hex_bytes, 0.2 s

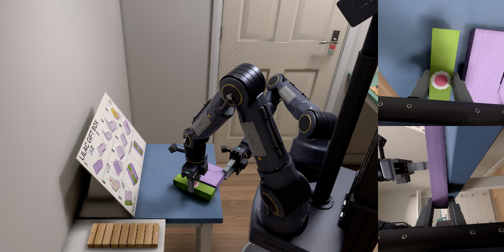R 158 864 948, -56 0 -83, 0 100 0, 25. L 31 841 857, 0 100 0, 49 0 87, 37. Base. Camera 880, 1 56 83, 100 -1 0

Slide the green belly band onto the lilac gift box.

800800800800800800CF28037FA87D800800800AB9800800800
